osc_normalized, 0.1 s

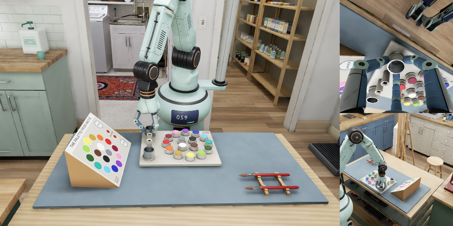R 320 -183 60, 0 5 -100, 1 100 5, 36, tips 0 -27 146, 23 12 146, -22 12 146. Base. Camera 1213 -171 591, -89 7 -45, 6 100 3

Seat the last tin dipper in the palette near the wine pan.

[0.000, 0.000, 0.000, 0.000, 0.000, 0.000, 0.40, 0.000, -0.013, 0.000, 0.012, 0.004, 0.001, -0.012, 0.004, 0.001, 0.000, 0.000, 0.000]
